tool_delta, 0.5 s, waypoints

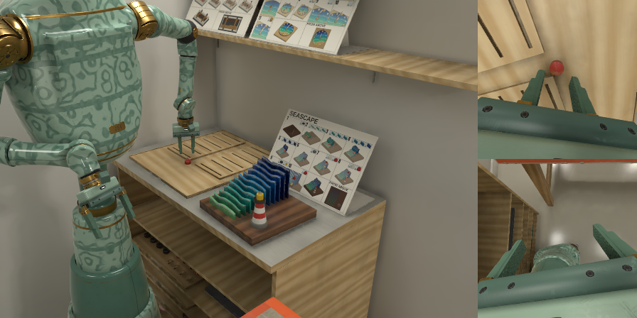R -340 673 1037, 41 87 -27, -54 0 -84, 110. L -221 756 1745, 0 100 0, -99 0 -16, 41. Base. Camera 1707, 0 41 91, 100 -1 0

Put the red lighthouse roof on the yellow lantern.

R500500500 L501498548 B500500500
